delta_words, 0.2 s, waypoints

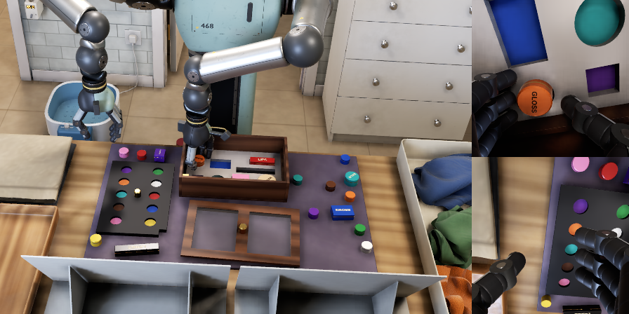R -300 1137 1405, 1 100 0, 98 -1 18, 50, tips 0 -35 145, 23 33 146, 0 33 146, -23 33 146. L -44 1271 1459, 0 100 1, -31 1 -95, 45, tips 0 20 143, 23 -41 147, 0 -43 146, -23 -41 147. Base. Camera 1314, 4 65 76, 100 -6 0

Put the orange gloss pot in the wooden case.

R right 0 open 1t500500500i500500500m500500500r500500500 L right 0 tipaway 0 close 7t500494501i500499500m500501500r500499500 B500500500
